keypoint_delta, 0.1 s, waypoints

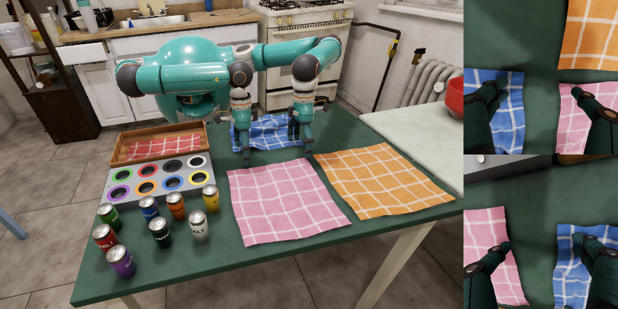R 8 456 598, 1 99 -13, -12 12 98, 97, tips 0 -56 146, 12 57 147, -12 59 146. L 188 456 614, 2 99 -13, 13 -14 -98, 101, tips 0 58 145, 12 -59 146, -12 -60 146. Base. Camera 480, -4 61 79, 100 6 0

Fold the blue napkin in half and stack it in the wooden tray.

R502503494494501512504499483t500500499i500496501m500495501 L503502497497500503502500495t500500501i500502500m500505501 B500501500
